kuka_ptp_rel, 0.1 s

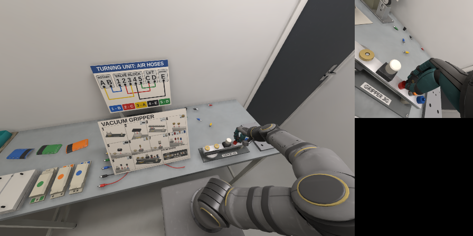R joints -37 -27 -91 128 7 29 -61, 311 -263 963, 1 -1 -100, 100 -6 1, 9, tips 13 26 104, 18 48 106, 3 48 106. Torso joints 545. Base. Camera 18 141 1518, 68 -15 -72, -21 -98 0

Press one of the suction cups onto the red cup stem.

PTP_REL {A1 -0.17, A2 -0.07, A3 -0.21, A4 0.13, A5 -0.05, A6 -0.22, A7 -0.05}
GRIP(0.0)
